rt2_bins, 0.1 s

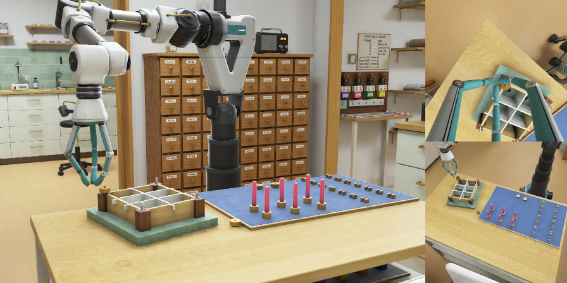R 361 -690 864, 0 0 -100, 2 100 0, 11, tips 0 -13 199, 11 6 199, -10 6 200. Base. Camera 1464 -1134 1145, -80 58 -16, 59 81 0

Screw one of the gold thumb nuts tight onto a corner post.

0 129 128 121 128 128 128 238 128 128 128 128 128 128 128 128 128 128 128 128
